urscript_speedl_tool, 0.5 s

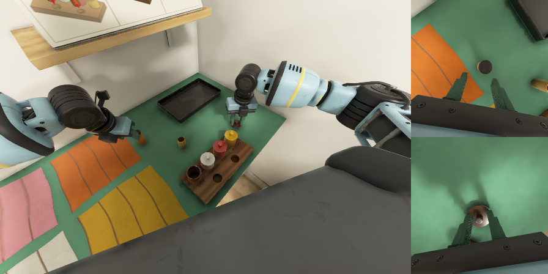R 139 458 413, 0 100 0, 100 0 10, 32. L -274 399 289, 2 95 31, 100 0 -5, 49. Base. Head -19 54. Camera 480, 0 81 58, 100 0 0

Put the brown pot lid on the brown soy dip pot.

speedl(in_tool([0.000, 0.000, 0.000, 0.00, 0.00, 0.00]), a=5) # right
rq_move(220) # right
speedl(in_tool([0.000, 0.000, 0.000, 0.00, 0.00, 0.00]), a=5) # left
rq_move(142) # left
set_base([0.000, 0.000, 0.000])
set_head([0.00, 0.00])
